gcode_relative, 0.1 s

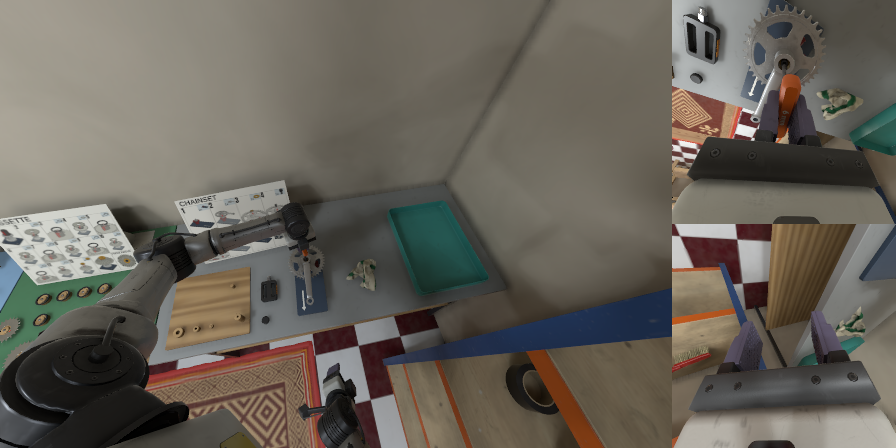R 205 18 90, 41 24 -88, 34 86 39, 60. L 452 355 221, 0 0 -100, 88 -48 0, 15. Base. Head 35 57. Camera 217 40 948, 44 31 -84, 58 -81 0

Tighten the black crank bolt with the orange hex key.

T2 G91 G1 X0.7 Y0.2 Z-0.4 A0.1 B-0.1 C12.1 S0.0
